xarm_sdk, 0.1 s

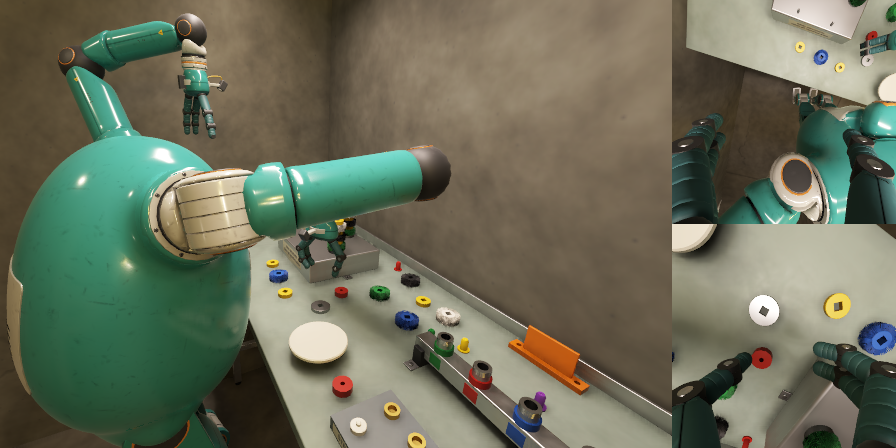R 359 -45 92, 0 0 -100, -29 96 0, 65, tips 0 -44 144, 12 38 139, -12 38 139. L 189 266 427, 0 0 -100, 0 -100 0, 126, tips 0 75 145, 12 -74 147, -12 -74 147. Base. Camera -141 -648 489, 64 70 -33, 75 -66 3
right.set_servo_cartesian([359.4, -44.9, 91.8, 179.8, 0.3, -163.4])
right.set_gripper_position(435)
right.move_thumb(0.0, -43.7, 143.6)
right.move_index(11.5, 37.7, 138.7)
right.move_middle(-11.5, 38.2, 138.9)
left.set_servo_cartesian([189.4, 266.0, 426.9, 179.8, 0.0, 0.0])
left.set_gripper_position(850)
left.move_thumb(0.0, 75.1, 145.4)
left.move_index(11.5, -74.0, 146.6)
left.move_middle(-11.5, -74.0, 146.5)
base.move(0.0, 0.0, 0.0)

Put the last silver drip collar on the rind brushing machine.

right.set_servo_cartesian([337.4, -71.6, 61.2, 179.8, 0.4, -157.6])
right.set_gripper_position(413)
right.move_thumb(0.0, -40.2, 145.0)
right.move_index(11.5, 33.7, 137.8)
right.move_middle(-11.5, 33.7, 138.0)
left.set_servo_cartesian([189.4, 265.8, 427.0, 179.8, 0.0, 0.0])
base.move(-0.2, -0.1, 0.0)
